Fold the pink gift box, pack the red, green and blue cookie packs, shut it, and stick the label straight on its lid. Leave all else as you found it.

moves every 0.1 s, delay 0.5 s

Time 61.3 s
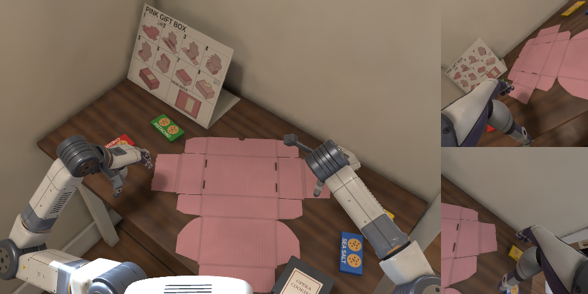C553 R566732407500600500563500577096t515488623i521606624m504606625r487607622l472604602e591703317 L439737410500600500437500423096t515512623i521394624m504394625r487393622l472396602e375747360

hold
R500499500 L500498500
R500495500e500495500 L500495500e500495500
R500489500e500489500 L500489500e500489500
R500483500e500482500 L500483500e500483499
R500478500e500478500 L500478500e500478500
R500473500e499475500 L500473500e500474502
R500472500e499474500 L500472500e500474503
R500474500e499476500 L500475500e500476502
R500476500e500477500 L500477500e500477501
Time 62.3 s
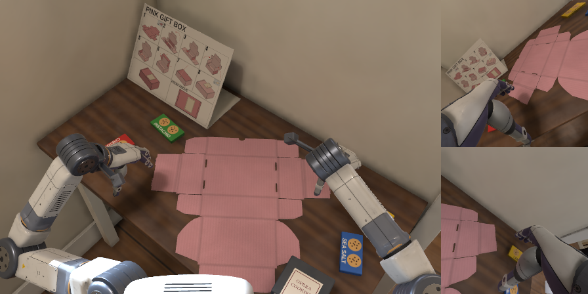C553 R567730407500600500563500577096t515488623i521606624m504606625r487607622l472604602e591701317 L439735410500600500437500423096t515512623i521394624m504394625r487393622l472396602e375745361

R500479500e500479500 L500479500e500479500
R500479500e500479500 L500479500e500479500
R500480500e500479500 L500480500e500480499
R500478500e500478500 L500478500e500478500
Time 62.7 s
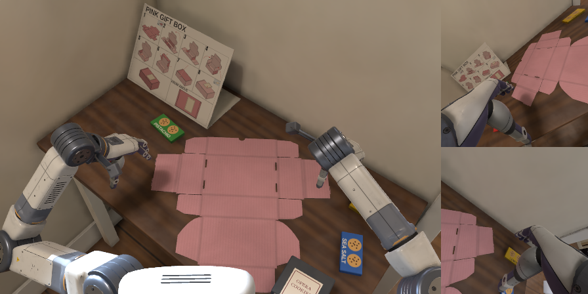C553 R566720407500600500563500577096t515488623i521606624m504606625r487607622l472604602e591692317 L439725410500600500437500423096t515512623i521394624m504394625r487393622l472396602e375736361

R500478500e500477500 L500477500e500478500
R500477500e500477500 L500476500e500477501
R500478500e500478500 L500478500e500478500
R500478500e500478500 L500479500e500478499
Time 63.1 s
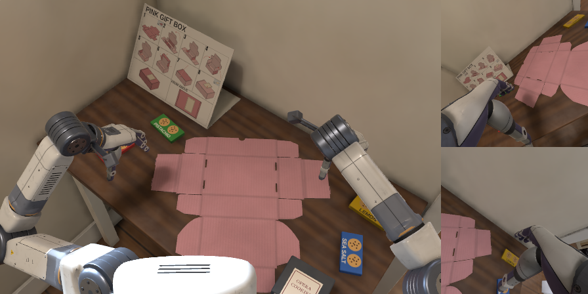C553 R566713407500600500563500577096t515488623i521606624m504606625r487607622l472604602e591683317 L439718410500600500437500423096t515512623i521394624m504394625r487393622l472396602e375727361

R500478500e500478500 L500478500e500478499
R500477500e500477500 L500477500e500477499
R500475500e500476500 L500475500e500476500
R500475500e500475500 L500475500e500475500
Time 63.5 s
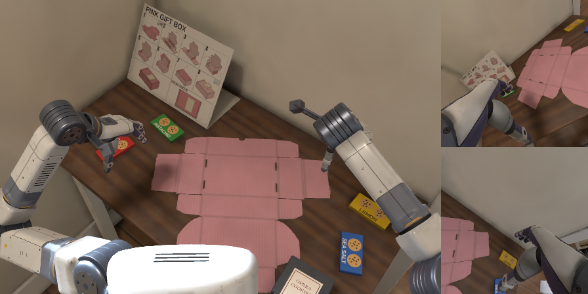C553 R566703407500600500563500577096t515488623i521606624m504606625r487607622l472604602e591675317 L439708410500600500437500423096t515512623i521394624m504394625r487393622l472396602e375719362

R500476500e500475500 L500476500e500475500
R500476500e500476500 L500476500e500476500
R500477500e500476500 L500477500e500477499
R500478500e500477500 L500478500e500477498
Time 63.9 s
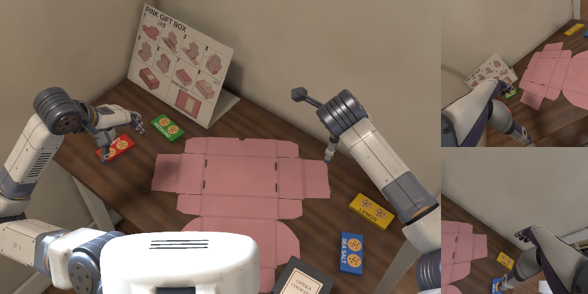C553 R566696407500600500563500577096t515488623i521606624m504606625r487607622l472604602e591666317 L439701410500600500437500423096t515512623i521394624m504394625r487393622l472396602e375710362

R500481500e501479500 L500481500e499479496
R500486500e501483500 L500486500e499484496
R500492500 L500492500e500491498
hold
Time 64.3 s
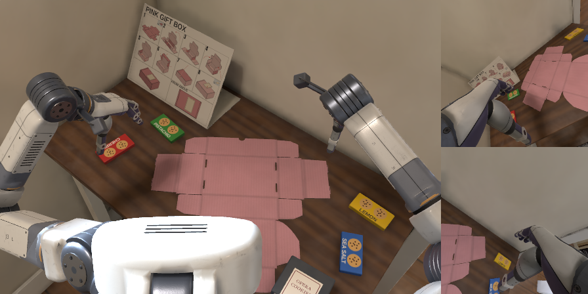C553 R566685407500600500563500577096t515488623i521606624m504606625r487607622l472604602e591657317 L439690410500600500437500423096t515512623i521394624m504394625r487393622l472396602e375701362

hold
hold
hold
hold
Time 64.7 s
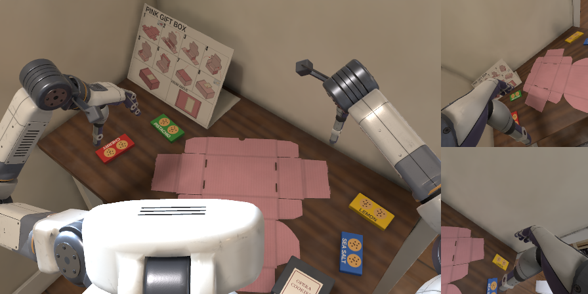C553 R566678407500600500563500577096t515488623i521606624m504606625r487607622l472604602e591649317 L439683410500600500437500423096t515512623i521394624m504394625r487393622l472396602e375692360

B500504499
B500514497
B500529495
B500544492
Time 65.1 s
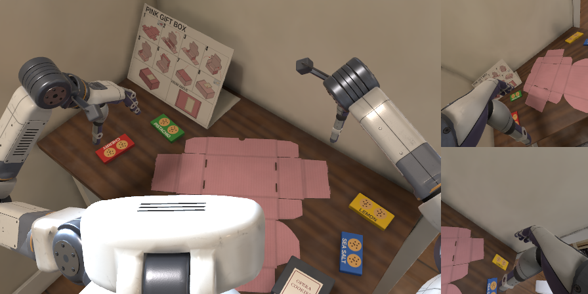C553 R567677407500600500563500577096t515488623i521606624m504606625r487607622l472604602e591648317 L439682410500600500437500423096t515512623i521394624m504394625r487393622l472396602e375692360

B500554491
B500560489
B499560489
B499554490
B499543492
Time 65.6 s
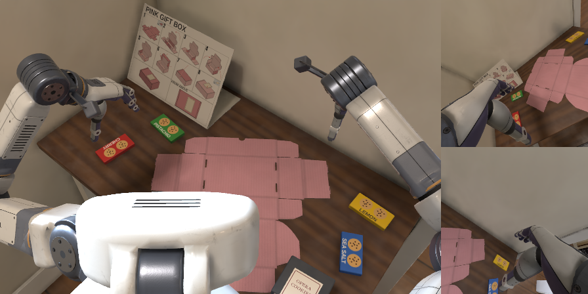C553 R564677409500600500564500577096t515488623i521606624m504606625r487607622l472604602e587648319 L437681413499600501436500423096t515512623i521394624m504394625r487393622l472396602e371692365

B499529495
B499513498
hold
hold
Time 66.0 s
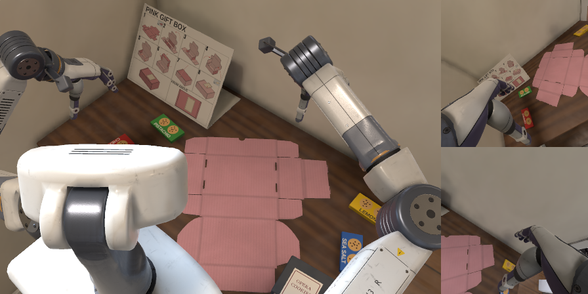C553 R548677423500600500566500575096t515488623i521606624m504606625r487607622l472604602e570648331 L421682431500600500434500425096t515512623i521394624m504394625r487393622l472396602e355692383

hold
hold
L498501502
hold
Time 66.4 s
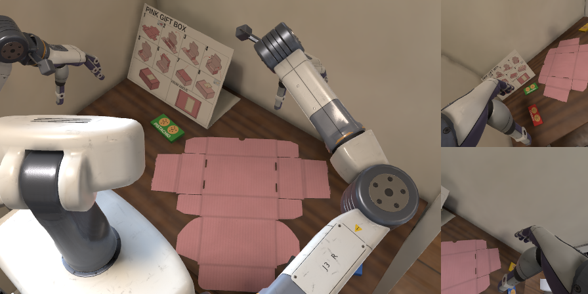C553 R539677430501600499567500574096t515488623i521606624m504606625r487607622l472604602e560648338 L412683441500600500433500426096t515512623i521394624m504394625r487393622l472396602e346692393

hold
hold
hold
hold
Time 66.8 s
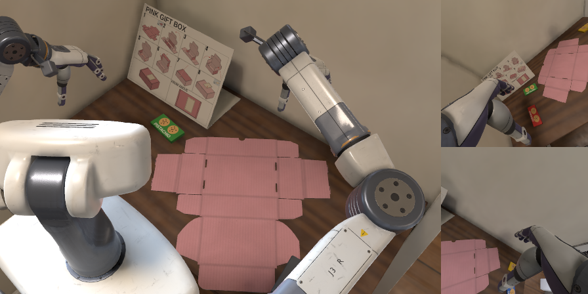C553 R541677429500600500567500574096t515488623i521606624m504606625r487607622l472604602e560648338 L413682439500600500433500426096t515512623i521394624m504394625r487393622l472396602e347692393

hold
Li499500500m500504500
Li498500500m500524497r500516501l500505502
Li496500500m501550480r500543492l502529507
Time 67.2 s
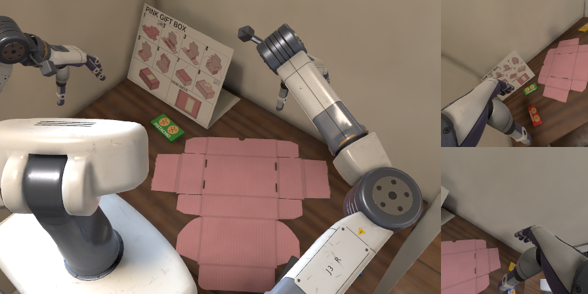C553 R540677429500600500567500574096t515488623i521606624m504606625r487607622l472604602e560648338 L413682439500600500433500426096t515512623i521394624m504394625r487393622l472396602e347692393

Li495500500m502554456r502562465l506558491
Lm502533457r503547448l507558463
Lm501512474l505531455
Ll501507468
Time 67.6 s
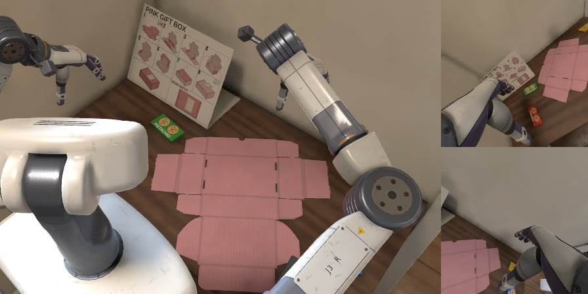C553 R540677429500600500567500574096t515488623i521606624m504606625r487607622l472604602e560648338 L413682440500600500433500426096t515512623i521394624m504395625r487393622l472396602e347692393

Lm500501495l500500490
Lr500499496l500500495
Ri499500500m500496500 Lr500500498l500500498
Ri497500500m500476497r500484501l500495502 Lr500500498
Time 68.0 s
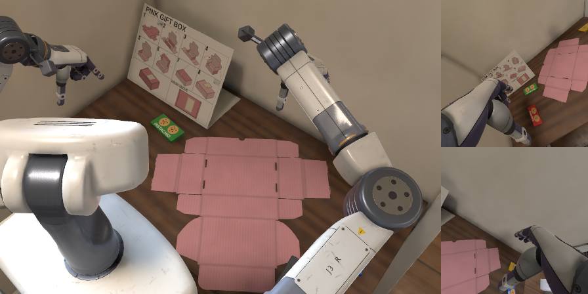C553 R540677429500600500567500574096t515488623i521606624m504606625r487607622l472604602e560648338 L413682439500600500433500426073t515512623i516395624m506454586r489457589l478455593e347692393

Ri496500500m501450480r500456492l502471507 Lr500500498l500499499
Ri495500500m502446456r502438465l506442491
Rm502467457r503453448l507442463
Rm501488474r502480458l505469455
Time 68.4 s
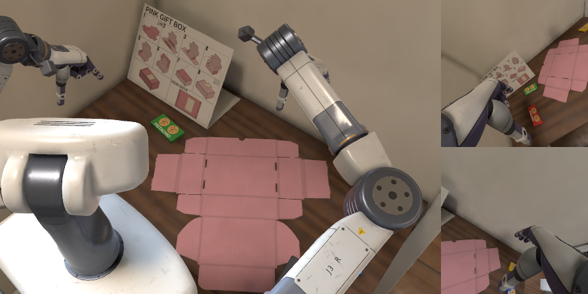C553 R540677429500600500567500574096t515488623i521606624m504606625r487607622l472604602e560648338 L413682439500600500433500426071t515512623i515396624m506456575r490460569l479462562e347692393

Rr501497481l501493470
Rm500499495l500501487
Rr500500498l500500496
R499501500r500500498l500501497
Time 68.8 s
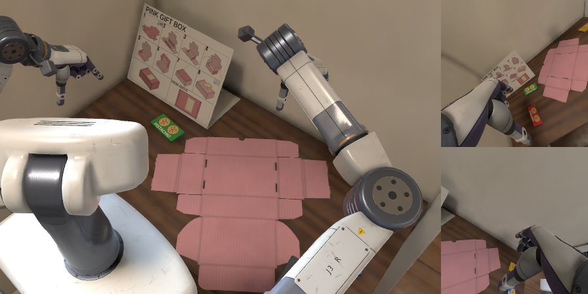C553 R540677429500600500567500574077t515488623i517605624m505555604r488560611l474571608e560648338 L413682439500600500433500426071t515512623i515396624m506456574r490460566l478461560e347692393

R496503501501500503500r500500498
R491508502502500507500r500500498
R485513503503499512500e505510496
R478517504505499517500r500501499e506514496
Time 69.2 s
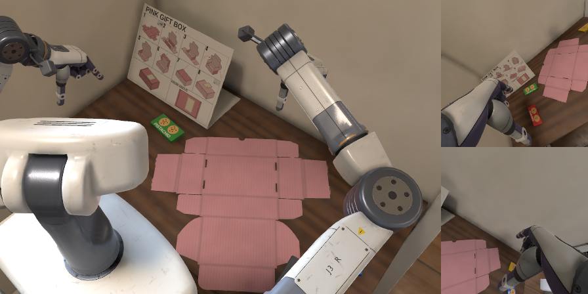C553 R540677429500600500567500574072t515488623i515605624m506544577r490539570l479539563e560648338 L413682439500600500433500426071t515512623i515396624m506456574r490460566l478461559e347692393

R470519504506500523500e506517496
R463521503507501529500e509523492
R456520502507502534500e509527492
R451516500506504540500e509530490
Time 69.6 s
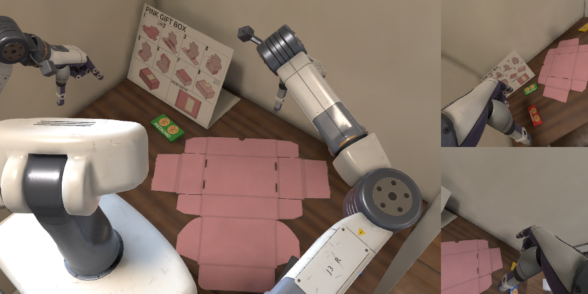C553 R539678429498600501567501574072t515488623i515605624m506544574r490539568l478539560e560649338 L413682439500600500433500426071t515512623i515396624m506456574r490460566l478461559e347692393

R448512497504506545500e509535487
R448504494503508550500e508538486
R450497491500511555500e508540482
R455490488497512559500e507543479
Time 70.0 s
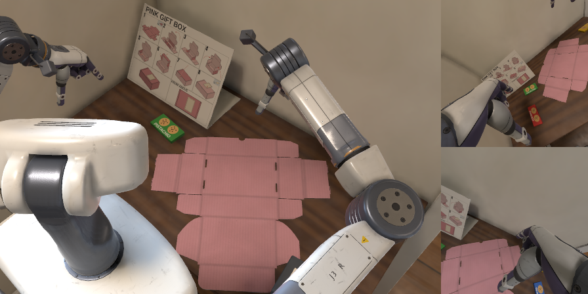C553 R527685431469595508565515575072t515488623i515605624m506544574r490540566l478540560e563655336 L413682439500600500433500426071t515512623i515396624m506456574r490460566l478461559e347692393

R464483487493514562500e505544477
R475478486490515565500e503546474
R487477486486516568500e500546472
R501479486482516570500e498546469
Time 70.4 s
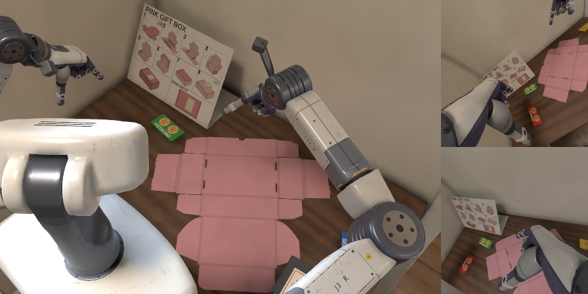C553 R506689431424563517553545572072t515488623i515605624m506544574r490540566l478540560e566668332 L413682439500600500433500426071t515512623i515396624m506456574r490460566l478461559e347692393

R514485486479515571500e496545467
R525494486477515571500e493544465
R535505486475515571500
R541517485474515572500
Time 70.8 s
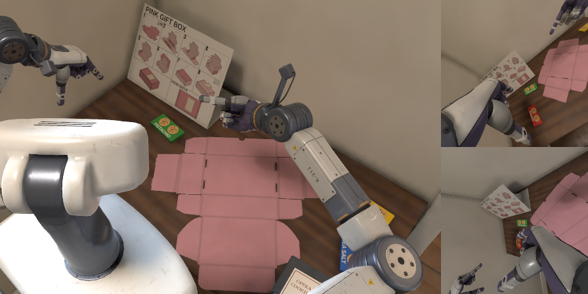C553 R490680427405494531515578560072t515488623i515605624m506544574r490540566l478540560e568684324 L413682439500600500433500426071t515512623i515396624m506456574r490460566l478461559e347692393

R544530483473516571500
R543544479473516570500e486533459
R540554475473517567500e485529459
R534563469475517564500e483527459
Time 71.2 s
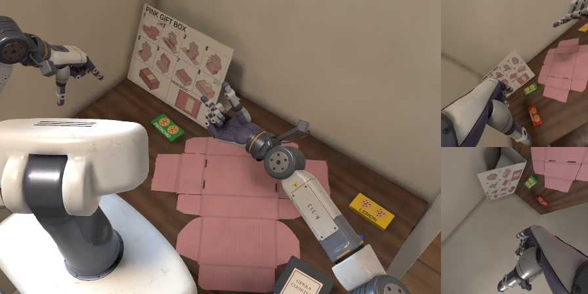C553 R496672422451435559450576542072t515488623i515605624m506544574r490540566l478540560e567700312 L413682439500600500433500426071t515512623i515396624m506456574r490460566l478461559e347692393

R526567464475518560500e484522461
R519571458476520556500e484518462
R510569454476520552500e485514464
R502566450477520547500e485511466
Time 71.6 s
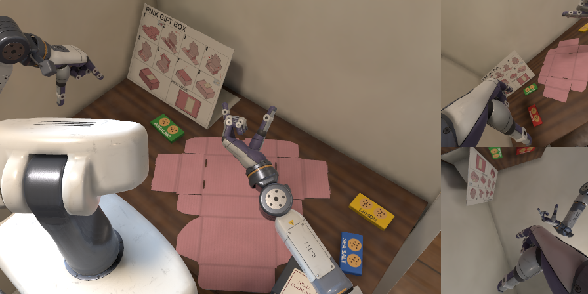C553 R512680418517445582412529537072t515488623i515605624m506544574r490540566l478540560e563713297 L413682439500600500433500426071t515512623i515396624m506456574r490460566l478461559e347692393

R496560449478520542500e487509469
R492553449479519536500e487507473
R489546451481518531500e489505475
R488538454482516527500e490503478
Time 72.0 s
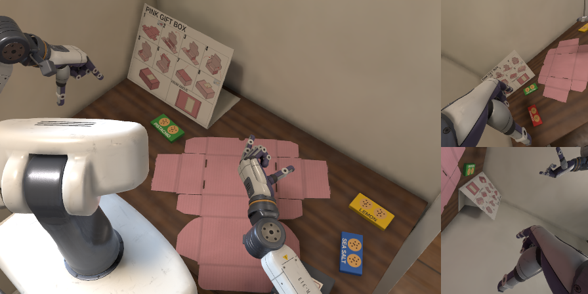C553 R527710404559517579428468561072t515488623i515605624m506544574r490540566l478540560e558722281 L413682439500600500433500426071t515512623i515396624m506456574r490460566l478461559e347692393

R488531459484514522500e492502482
R489523465487512517500e493501486
R490517472490509513500e495501489
R492512479492507509500e496500492
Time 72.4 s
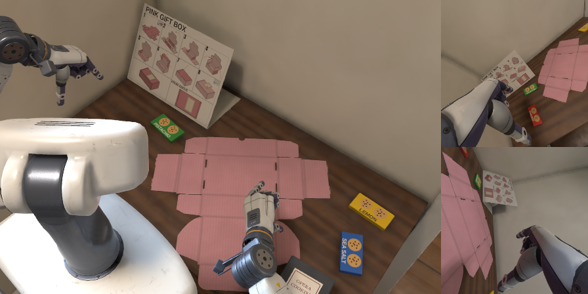C553 R526735384550570551469459586072t515488623i515605624m506544574r490540566l478540560e553725269 L413682439500600500433500426071t515512623i515396624m506456574r490460566l478461559e347692393

R495508487495504505500
R498503494497502502500
hold
hold
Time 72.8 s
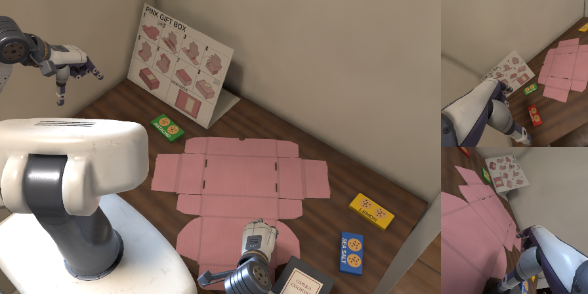C553 R521749366532591526498474596072t515488623i515605624m506544574r490540566l478540560e549726261 L413682439500600500433500426071t515512623i515396624m506456574r490460566l478461559e347692393

R500500501
hold
R500502500t500504501i500492501 L502501499t500496501i500504501
R500513500t500512501i500483498 L519508497500503500500t500488501i500512501
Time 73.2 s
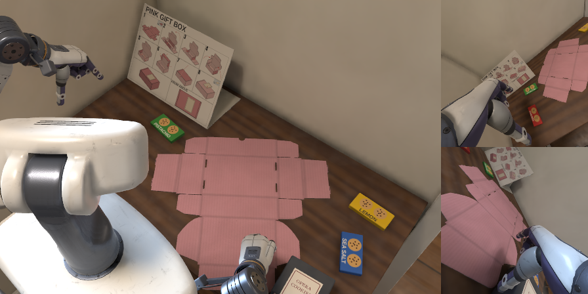C553 R519752360526595517506481598072t515488623i515605624m506544574r490540566l478540560e548726258 L413682439500600500433500426071t515512623i515396624m506456574r490460566l478461559e347692393

R500526500t500512501i500484496 L539517493500506501500t500487501i500512500
R500524500t500511499i500485486 L553523491499508501500t500488498
Rt500510493i501489485 L556524490499508501500t500490493i500509488
R500502500t500512486i500496493 L556524490499508501500t500488485i500512482
Rt501512488i500500501 L556524490500508501500t501488491i500507495
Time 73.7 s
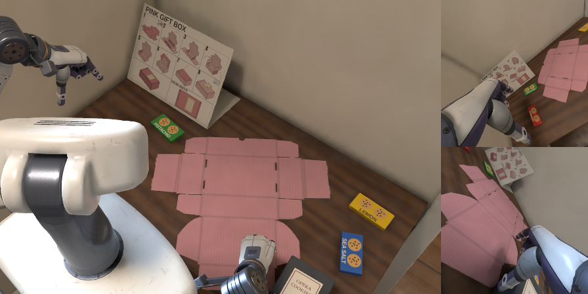C553 R519753360526595516506482598066t515490624i515600625m506544574r490540566l478540560e548726259 L414682439500600500433500426067t515510624i515400626m506456574r490460566l478461559e347692393

Rt500511499i501491496m500500498r500500498l501500498 L556524490500508501500t500488497i501509499m500500498r500499498l501500498
Rt500500499i501498496m500499500r500500499l500499500 L556524490500508500500t500498494i500501495m500501500r500500501l501500500
Rt499500498i500500501 L557525490500508500500t500494495i501506495m500500499r500500499l500500499
Rt500498494i499505500m500500501r500500501l500500501 L557525491500508500500t501487494i502512495m500500497r500500497l500500498e543435540
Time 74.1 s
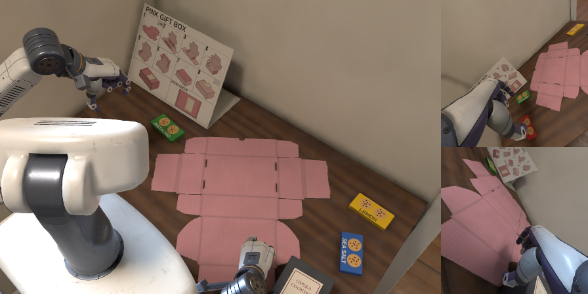C553 R519760360526595516506482598039t516507621i516579610m506544574r490540566l478540560e546727256 L433690436498600499426498433041t515493620i515417619m506456574r490460566l478461559e347685399

Rt500500495i500502499 L556524491500508501500t500503500i500498499m500500501r500500501l500500501
L557524490499509500500t500508499i499493498m500500502
Rt500500498 L558524490499509500500r500500502e574449529
L558525490499508500500t500504499e581452522
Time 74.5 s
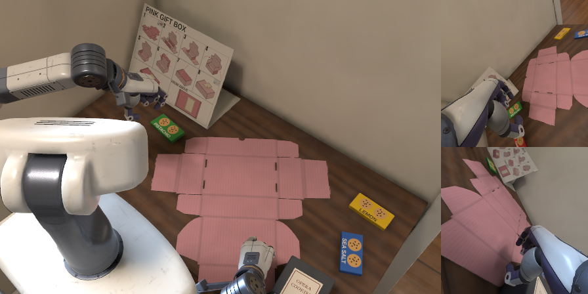C553 R519760360526595516506482598028t516516614i516575607m506543574r490540565l479539559e546727256 L454699433496600499419497442026t516482610i516425610m506457574r490460565l479461559e352668412

L557524490500508500500e581465516
L557524490500508500500e577483513
L557524490500509500500e573498510
L557524491499508500500e569505506
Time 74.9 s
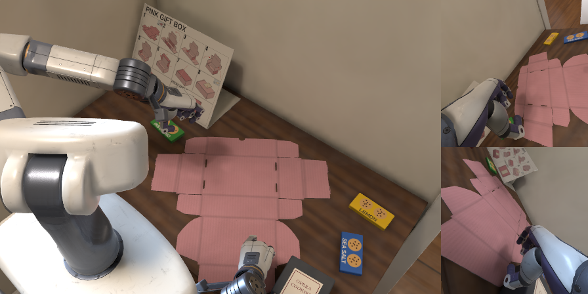C553 R519760360526595516506482598030t516516608i516578608m506544574r490540566l479539560e546727256 L475709429495600499413495451027t516482608i516424608m506457574r490460566l479461559e372644426

L558524490499508500500e568510502
L551521491500507500500e555512500
L532513494500505500500e534510499
Le512506500
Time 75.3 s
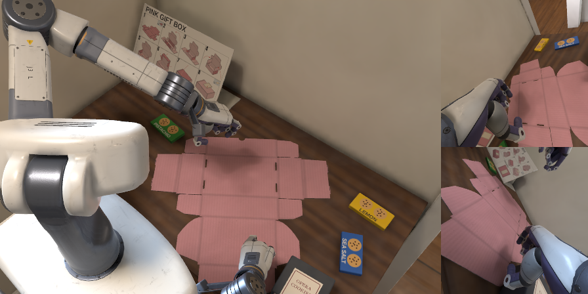C553 R519760360526595516506482598030t516516607i516578608m506544574r490540566l479539560e546727256 L496718425493600499408493461030t516484607i516422608m506456574r490460566l479461560e402630434

hold
hold
hold
hold
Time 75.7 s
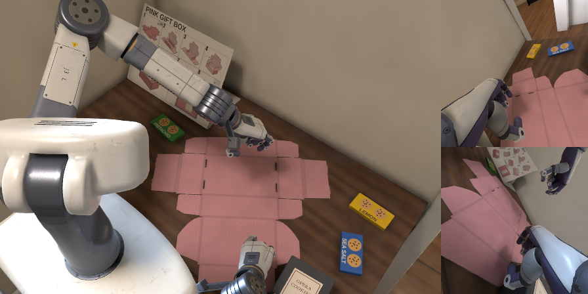C553 R519760360526595516506482598030t516516607i516578608m506544574r490540566l479539560e546727256 L516727422492600499405492470030t516484607i516422608m506456574r490460566l479461560e427632435

L499499503501500500500
R500500500 L493499507
L487498513502500500500
L481498519
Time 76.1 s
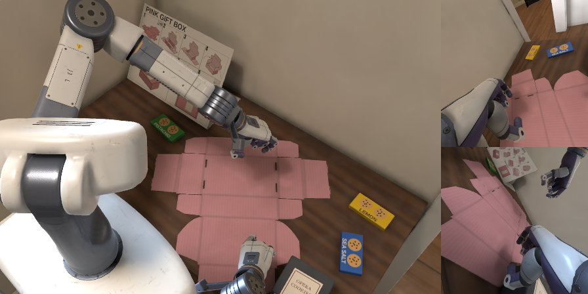C553 R519760360526595516506482598030t516516607i516578608m506544574r490540566l479539560e546727256 L517727422492600498405492471030t516484607i516422608m506456574r490460566l479461560e430634435

L476497524502499501500e472500503
L470497528502499501500e464502503
L464497529503499501500e459503502
L459498529503500500500e453504500
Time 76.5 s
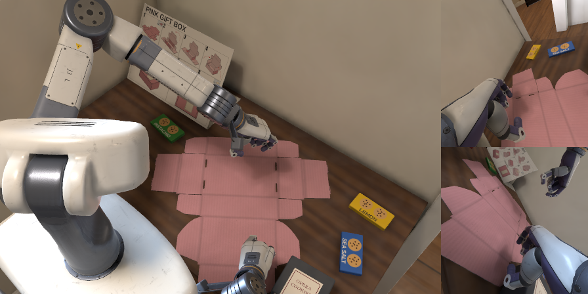C553 R519760360526595516506482598030t516516607i516578608m506544574r490540566l479539560e546727256 L516727423492600499405492471030t516484607i516422608m506456574r490460566l479461560e429634436

L455498528e448507498
L452500526502500499500
L450502522
L450504517501501498500e444518488
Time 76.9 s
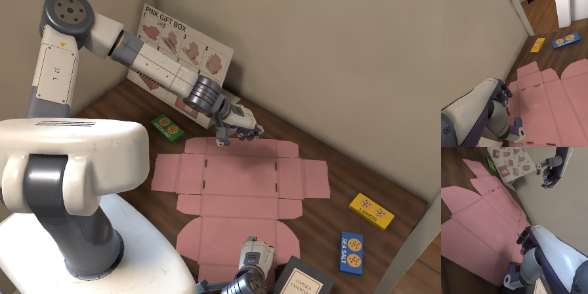C553 R519760360526595516506482598030t516516607i516578608m506544574r490540566l479539560e546727256 L507726433491600502405492470030t516484607i516422608m506456574r490460566l479461560e419634436

L451507511500502498500e440522484
L453509506500502496500
L457511499500502495500
L463512493499503494500
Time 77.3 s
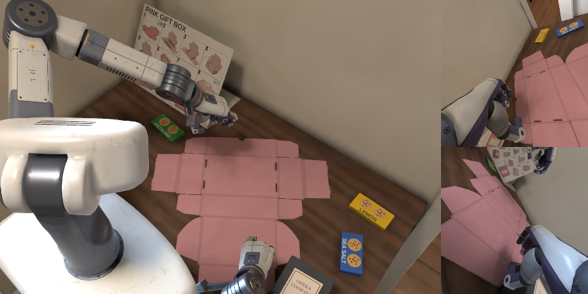C553 R519760360526595516506482598030t516516607i516578608m506544574r490540566l479539560e546727256 L489725443492600505405494470030t516484607i516422608m506456574r490460566l479461560e399636436

L469514487499504493500
L476514483499504491500
L483513479499504490500
L490512476499505489500e471545467
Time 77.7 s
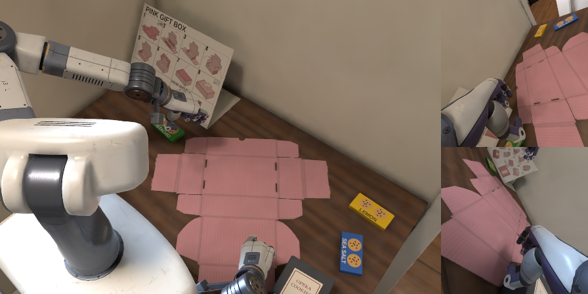C553 R519760360526595516506482598030t516516607i516578608m506544574r490540566l479539560e546727256 L471728447497600506404498472030t516484607i516422608m506456574r490460566l479461560e377644430

L496510475500505489500e477545467
L502508474500505488500e482546467
L506506475501504488500e488543469
L509504476501504488500e492540471
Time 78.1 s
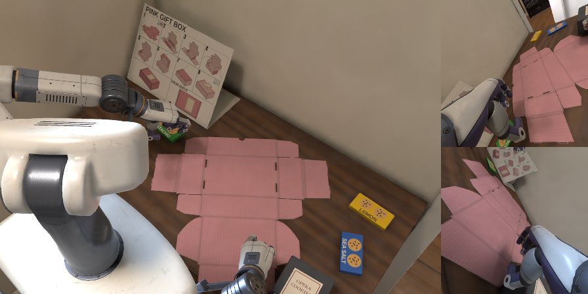C553 R519760360526595516506482598030t516516607i516578608m506544574r490540566l479539560e546727256 L461733443505600505403506476030t516484607i516422608m506456574r490460566l479461560e359659419

L511501478501503489500e496537474
L512499481501503490500e498532477
L511498484501503491500e501528480
L510498486501502492500e502521484
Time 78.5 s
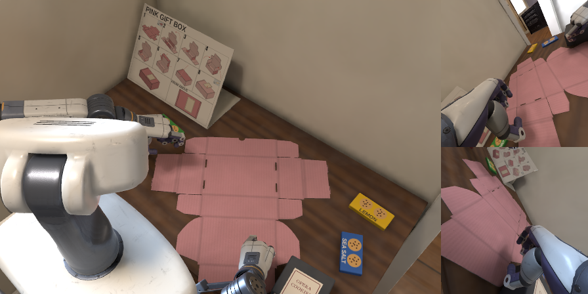C553 R519760360526595516506482598030t516516607i516578608m506544574r490540566l479539560e546727256 L460737432522597504404523483030t516484607i516422608m506456574r490460566l479461560e349676406

L508498489501502494500e502516488
L506499493501501496500e501511492
L503499497
hold
